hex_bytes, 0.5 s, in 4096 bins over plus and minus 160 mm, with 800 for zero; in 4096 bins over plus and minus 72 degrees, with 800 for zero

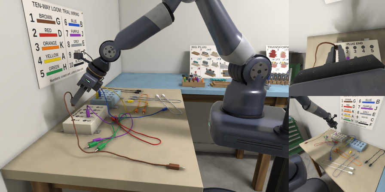R -255 222 622, -63 78 -6, -8 1 100, 11. Base. Camera 349, 0 32 95, 100 1 0

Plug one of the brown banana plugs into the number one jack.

7588299477FB7DE7F8FFF800800800
